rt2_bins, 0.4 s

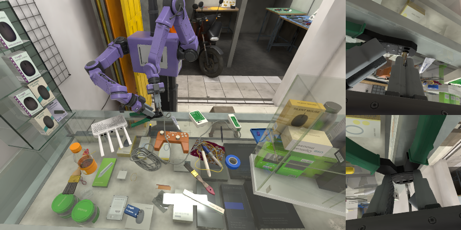R 483 100 1031, -34 59 -74, -86 -51 -1, 34. L 443 132 1052, 58 32 -75, -51 86 -2, 4. Base. Camera 1099 384 1608, -72 -19 -67, -24 97 -1

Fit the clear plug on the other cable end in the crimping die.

0 128 128 128 128 128 128 163 130 130 128 111 136 129 254 128 128 128
